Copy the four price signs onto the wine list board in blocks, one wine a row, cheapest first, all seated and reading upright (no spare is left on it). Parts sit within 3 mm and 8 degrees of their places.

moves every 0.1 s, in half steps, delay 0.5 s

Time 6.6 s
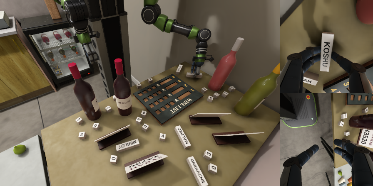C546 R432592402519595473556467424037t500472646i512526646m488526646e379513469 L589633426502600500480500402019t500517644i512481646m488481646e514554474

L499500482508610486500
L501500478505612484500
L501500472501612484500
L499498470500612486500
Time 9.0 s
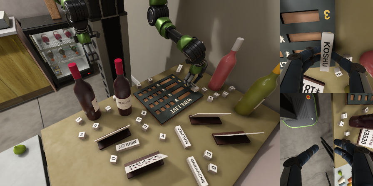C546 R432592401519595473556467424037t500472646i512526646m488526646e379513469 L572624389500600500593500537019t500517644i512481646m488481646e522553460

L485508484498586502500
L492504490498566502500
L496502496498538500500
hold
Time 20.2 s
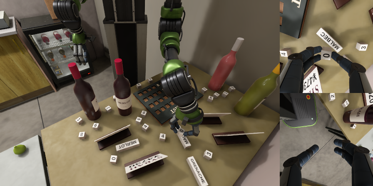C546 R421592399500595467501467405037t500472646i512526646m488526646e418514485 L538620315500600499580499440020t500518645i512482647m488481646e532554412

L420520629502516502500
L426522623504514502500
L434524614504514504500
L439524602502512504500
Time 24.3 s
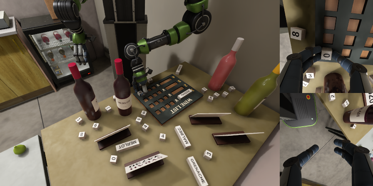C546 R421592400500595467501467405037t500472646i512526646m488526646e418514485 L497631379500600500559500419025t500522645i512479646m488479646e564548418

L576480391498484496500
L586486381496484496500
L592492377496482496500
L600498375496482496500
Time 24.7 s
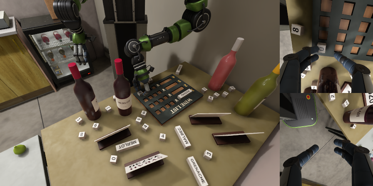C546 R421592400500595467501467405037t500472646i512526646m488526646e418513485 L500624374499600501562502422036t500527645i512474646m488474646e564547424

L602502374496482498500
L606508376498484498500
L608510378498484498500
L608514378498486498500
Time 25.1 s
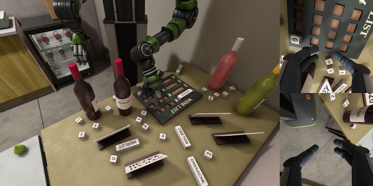C546 R421592400500594467501467406037t500472646i512526646m488526646e418513485 L512620356500600501570501428037t500528645i512474646m488474646e552548434

L608516380498486498500
L606522384498488500500
L602524388498488500500
L593526399500490500500
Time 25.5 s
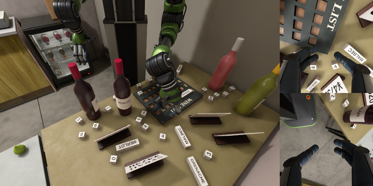C546 R421592400500594467501467406037t500472646i512526646m488526646e418513485 L530620334500600500577500436037t500528645i512474646m488474646e536552428

L579526413500492498500
L560526434
L540524455498496498500
L521514477498498500500
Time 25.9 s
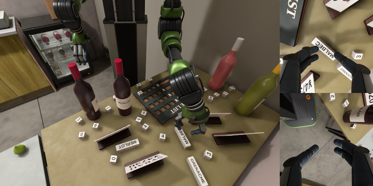C546 R421592399500595467501467405037t500472646i512526646m488526646e418513485 L549623314500600500582500443037t500528645i512474646m488474646e531554409

L508506492
hold
hold
hold
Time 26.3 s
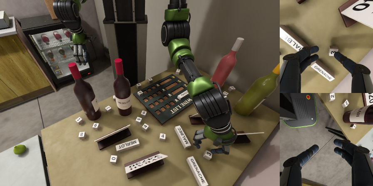C546 R421592399500595467501467405037t500472646i512526646m488526646e418513485 L564628298500600500585500448037t500528645i512474646m488474646e535552389

hold
hold
L500516502
L500528502
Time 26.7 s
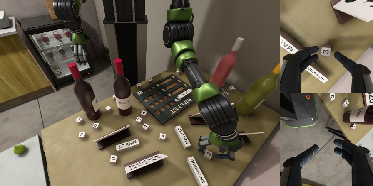C546 R421592399500595467501467405037t500472646i512526646m488526646e418513485 L567630295500600500586500448037t500528645i512474646m488474646e536551385

L500528502
hold
hold
hold
hold
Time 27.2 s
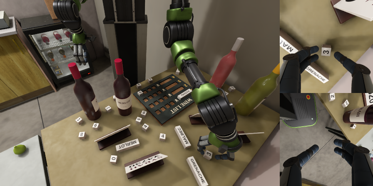C546 R421592399500595467501467405037t500472646i512526646m488526646e418513485 L567632295500600500586500448037t500528645i512474646m488474646e536551385

hold
hold
L498498502
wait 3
L500500502t500497500i500504500m500503500
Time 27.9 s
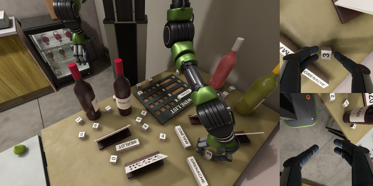C546 R421592399500595467501467405037t500472646i512526646m488526646e418513485 L567634295500600500586500448037t500528645i512474646m488474646e536551384

L500502502t500489500i500511500m500511500
Li500511500
L498498502500496500500t500499500i500501500m500501500
L486484514500486500500t500497499i500502499m500502499
L471468531500472500500t500493497i500505498m500505498
L448450556500450502500t500490497i500508498m500507498
L429438576498430504500t500492497m500507498
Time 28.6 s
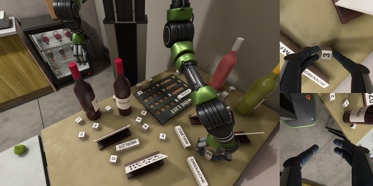C546 R421592399500595467501467405037t500472646i512526646m488526646e418513485 L567634295500600500586500448030t500524645i512477646m488477646e536551385

L413442595498412508500t500493498
L404452609498400510500
L402472619496392514500
L406490627495390516500
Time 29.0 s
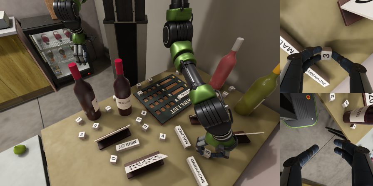C546 R421592399500595467501467405037t500472646i512526646m488526646e418513485 L565632297500600500589500455021t500519645i512481646m488481646e535552387

L415508637493390518500
L425518643491390518500
L433524648489390516500
L439524650491392516500
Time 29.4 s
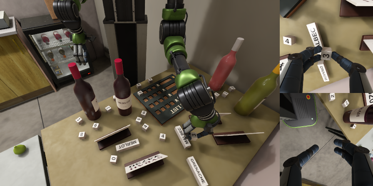C546 R421592399500595467501467405037t500472646i512526646m488526646e418514485 L551623312497600497600504502020t500519644i512482646m488481646e532554399

L439516648496394514500
L439508642504396512500
L434502628514396510500
L432500616522398509500
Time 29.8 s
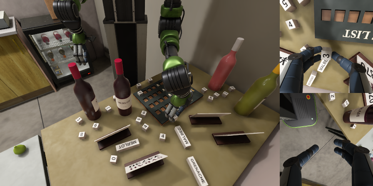C546 R421592399500595467501467405037t500472646i512526646m488526646e418514485 L535622335492599487576515563020t500519645i512482646m488482646e532554416

L427502599526402509500
L427508583528410509500
L434514560524428509500
L447518542518446507500
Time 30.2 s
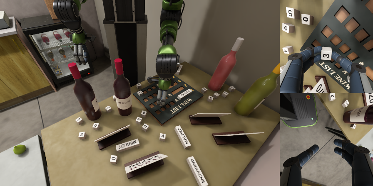C546 R421592400500595467501467405037t500472646i512526646m488526646e418514485 L524625360497598478522522595020t500519645i512482646m488482646e537549438

L467514523510468506500
hold
hold
L498500498500498502500
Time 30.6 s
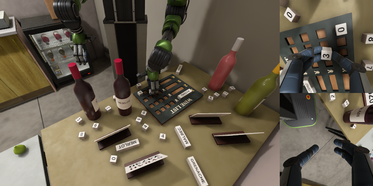C546 R421592400500594467501467406037t500472646i512526646m488526646e418513485 L512626379503600491463509593020t500519645i512482646m488482646e545545445

hold
hold
L500502496
L498502494500498500500
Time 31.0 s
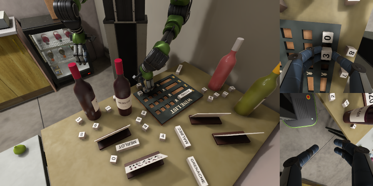C546 R421592400500594467501467406037t500472646i512526646m488526646e418513485 L505628385501600500442501581020t500519645i512482646m488482646e548545445

L498506492
L498508494
L500508498
L500506500
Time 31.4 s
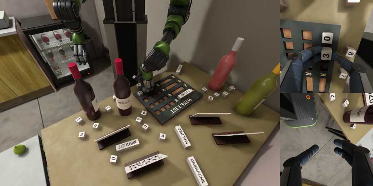C546 R421592400500594467501467406037t500472646i512526646m488526646e418513485 L505628385500600500441500581020t500519645i512482646m488482646e548545445

L500508500
L500512500
L500512498
hold
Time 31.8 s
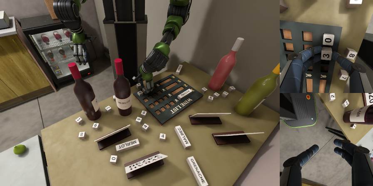C546 R421592400500594467501467406037t500472646i512526646m488526646e418513485 L504629384500600500440500580020t500519645i512482646m488482646e547545445

hold
hold
L500500500
Lt500494499m500506499
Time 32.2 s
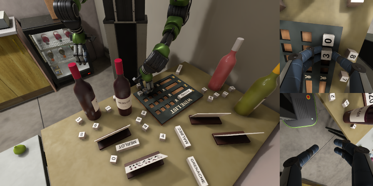C546 R421592400500594467501467406037t500472646i512526646m488526646e418513485 L504631384500600500440500580020t500519645i512482646m488482646e547546444

L500502500t500498499i500503499m500502499
Lt500501500i500499500m500499500
Lt500502500i500498500m500498500
Lt500503500i500496500m500497500
L500496500t500504500i500495500m500496500
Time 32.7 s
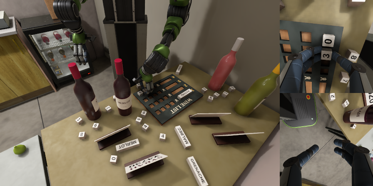C546 R421592400500594467501467406037t500472646i512526646m488526646e418513485 L504631384500600499440500580020t500519645i512482646m488482646e547546444

L500486500t500507500i500493500m500493500
L500474498m500495500
L500464498
L500462500
L500466500t500500501
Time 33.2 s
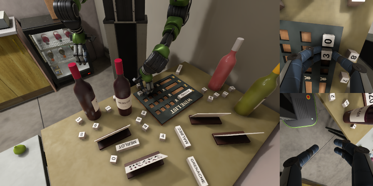C546 R421592400500594467501467406037t500472646i512526646m488526646e418513485 L504631384500600499440500580024t500521645i512480646m488480646e547546444

L500476500
hold
hold
hold
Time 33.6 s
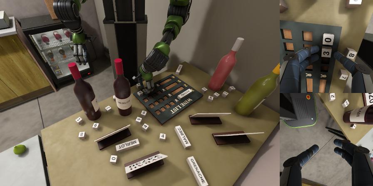C546 R421592400500595467501467405037t500472646i512526646m488526646e418513485 L504628384500600499440500580036t500527645i512474646m488474646e548545445

hold
L500500498
hold
L500502496
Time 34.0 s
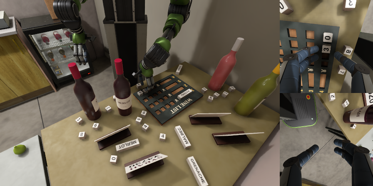C546 R421592400500594467501467406037t500472646i512526646m488526646e418513485 L504623384500600499440500580037t500528646i512473646m488474646e548544446

L500502496
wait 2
L512492490500494500500t500503500i500498501m500497501
L523482477500486502500t500511500i500489501m500489501
L537470457500474502500t500519500i500481500m500481500
L544460436500464502500t500524500i500475500m500475500
L547452412500452502500t500526499i500473499m500473499
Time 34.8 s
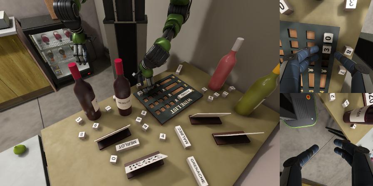C546 R421592400500594467501467406037t500472646i512526646m488526646e418513485 L504623384500600500440500580037t500527646i512473646m488474646e548545446

L546446390500444502500t500520499i500480499m500480499
L538446371500438500500
L527450359502436500500m500495500
L511458350502434500500
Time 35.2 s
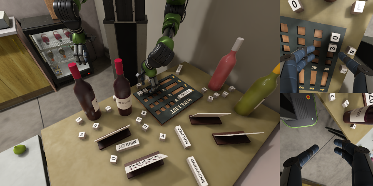C546 R421592400500594467501467406037t500472646i512526646m488526646e418513485 L509619379499600500432500574064t500541646i512460647m488461647e543545448

L497468346502432500500i500499500
L477480347500434500500
L461494351500436500500
L441514360498442500500
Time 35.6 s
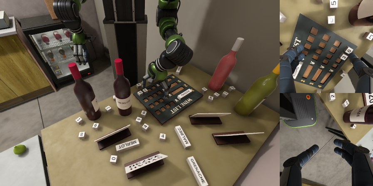C546 R421592400500594467501467406037t500472646i512526646m488526646e418513485 L516610360498600499411499546110t500564645i512437647m488437646e531549440

L428534372498448500500
L414558395498458500500
L405576419498466500500
L402590443498476498500
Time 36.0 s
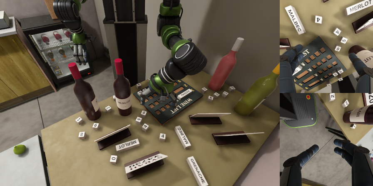C546 R421592399500595467501467405037t500472646i512526646m488526646e418513485 L515605332498600500400498507112t500565645i512436646m488436647e531554419

L407592465498484498500
L423580483498492498500
L442564496
L466538501
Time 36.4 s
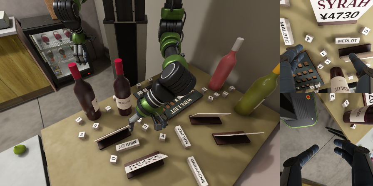C546 R421592399500595467501467405037t500472646i512526646m488526646e418513485 L503612310498600500403498477112t500565645i512436646m488436647e531554402

hold
L498504502500500500500
hold
hold
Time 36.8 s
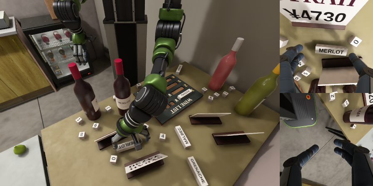C546 R421592399500595467501467405037t500472646i512526646m488526646e418513485 L487626303500600500406500467112t500565645i512436646m488436647e527553391

L500518504
L498532504500502500500
L498530504
hold
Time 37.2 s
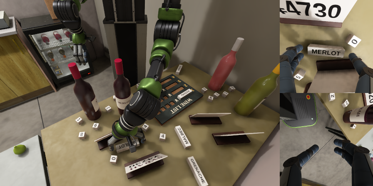C546 R421592399500595467501467405037t500472646i512526646m488526646e418513485 L484630304500600500406500467112t500565645i512436646m488436647e526552389

hold
hold
hold
hold
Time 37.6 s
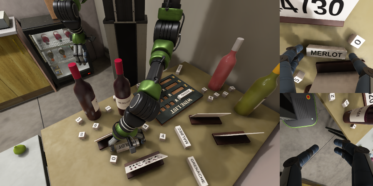C546 R421592399500595467501467405037t500472646i512526646m488526646e418513485 L484633304500600500405500467112t500565645i512436646m488436647e525552389

L502500504
hold
hold
L500498502
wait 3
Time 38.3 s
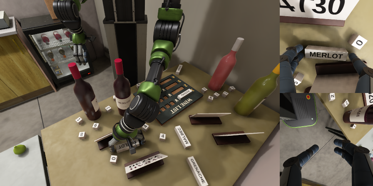C546 R421592399500595467501467405037t500472646i512526646m488526646e418513485 L484634304500600500405500468112t500565645i512436646m488436647e525552388

L500500500t500491500i500509500m500508500
L500502500t500488500i500513500m500511500
Lt500493500m500511500
Lt500497501i500502501m500501501
Lt500491501i500505501m500503501
L504500502t500484501i500509501m500507501
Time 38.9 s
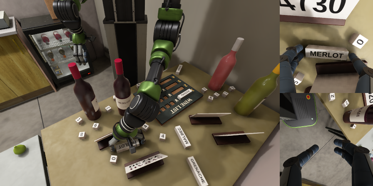C546 R421592399500595467501467405037t500472646i512526646m488526646e418513485 L484634305500600500405500468112t500565645i512436646m488436647e525552388

L516494501500502500500i500511501m500509501
L532484505500504500500t500485501i500514501m500512501
L556470510500506500500m500512500
L581460519498510500500
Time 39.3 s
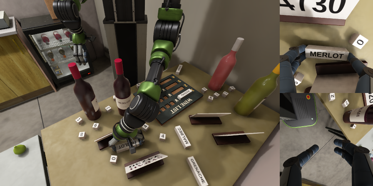C546 R421592399500595467501467405037t500472646i512526646m488526646e418513485 L484635304500600500405500468097t500558645i512444647m488444647e525552388

L601454537500512500500
L614452550500514500500
L622454566500514500500
L625460580500514500500
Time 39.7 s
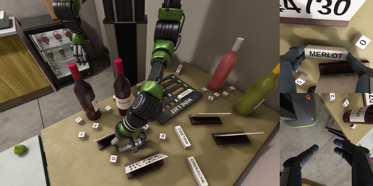C546 R421592399500595467501467405037t500472646i512526646m488526646e418513485 L487633305500600500405500469094t500555645i512444647m488444647e526552389

L625466592500510500500
L621472600502506502500
L620480606504500502500
L618484608504496504500
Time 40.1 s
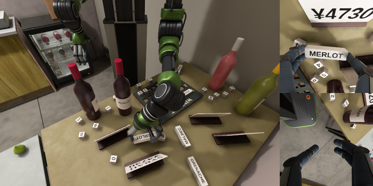C546 R421592399500595467501467405037t500472646i512526646m488526646e418513485 L505625311499600500403499476094t500556645i512444647m488444647e530554399

L618490610504488504500
L616494610504482506500
L612498614506476506500
L606500618506470506500
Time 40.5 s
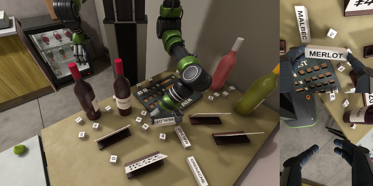C546 R421592399500595467501467405037t500472646i512526646m488526646e418513485 L527619327498600499402498482094t500556645i512444647m488444647e531554414

L588500621504468502500
L566504624504466500500
L532506623504468496500
L504512618504470492500
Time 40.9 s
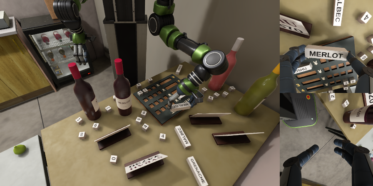C546 R421592400500595467501467405037t500472646i512526646m488526646e418513485 L547617347494600500404494474094t500556645i512444647m488444647e523553423

L475524603504474488500
L459538583502480488500
L456548556502486488500
L461550533
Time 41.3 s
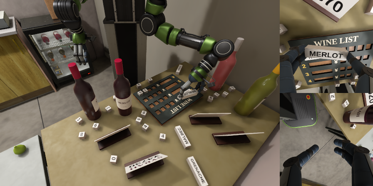C546 R421592400500595467501467405037t500472646i512526646m488526646e418513485 L562618368491600500410492456094t500556645i512444647m488444647e512551421

L476536515502496494500
hold
hold
hold
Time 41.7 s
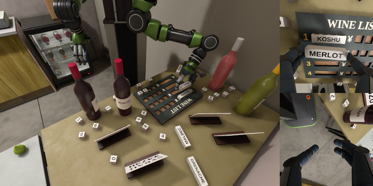C546 R421592400500594467501467406037t500472646i512526646m488526646e418513485 L558622386497600499418497443094t500556645i512444647m488444647e496547419

hold
hold
hold
L502500498
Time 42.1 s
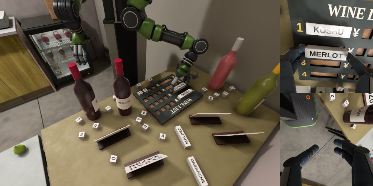C546 R421592400500595467501467405037t500472646i512526646m488526646e418513485 L554628389500600500419500441094t500556645i512444647m488444647e489544418

hold
hold
L500500498
hold
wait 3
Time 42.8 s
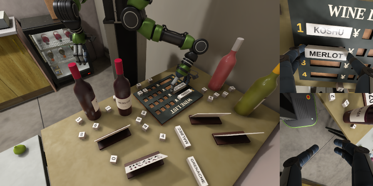C546 R421592400500595467501467405037t500472646i512526646m488526646e418513485 L554628389500600500419500441094t500556645i512444647m488444647e489544418

L498500500
L498502500
L498504500
L500506498
L500506498
L500508498
L500510500
L500512500
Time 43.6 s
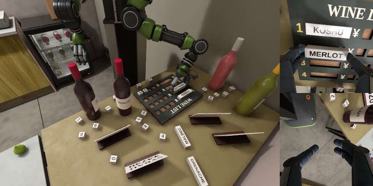C546 R421592400500595467501467405037t500472646i512526646m488526646e418513485 L554628388500600500419500441094t500556645i512444647m488444647e489544418

L500510500
hold
hold
hold
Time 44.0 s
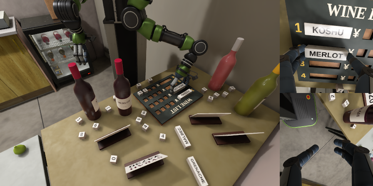C546 R421592400500595467501467405037t500472646i512526646m488526646e418513485 L554629388500600500419500441094t500556645i512444647m488444647e490544418

L500502500t500490501i500508501m500508501
Lt500498500i500502500m500502500
Lt500501500i500499500m500499500
Lt500502500i500498500m500497500
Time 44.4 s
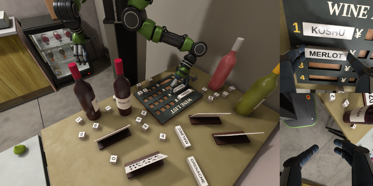C546 R421592400500595467501467405037t500472646i512526646m488526646e418513485 L554631388500600500419500441094t500556645i512444647m488444647e490544418

L500492498t500503500i500497500m500496500
L500482498t500506500i500495500m500495500
L500470500t500507500i500494500m500495500
L502464500m500496500
L502462500
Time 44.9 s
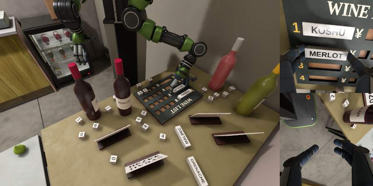C546 R421592400500595467501467405037t500472646i512526646m488526646e418513485 L554631388500600500419500441097t500557645i512443647m488443647e490544418

L500466498
L500478498
hold
hold
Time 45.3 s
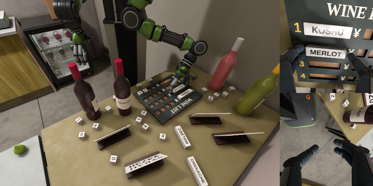C546 R421592400500595467501467405037t500472646i512526646m488526646e418513485 L554629388500600500419500441107t500563645i512438647m488438647e489544418

hold
L514500490498504504500t500495500i500504500m500504500
L527500477498508506500t500487500i500511500m500511500
L540498455498516510500i500511500m500511500
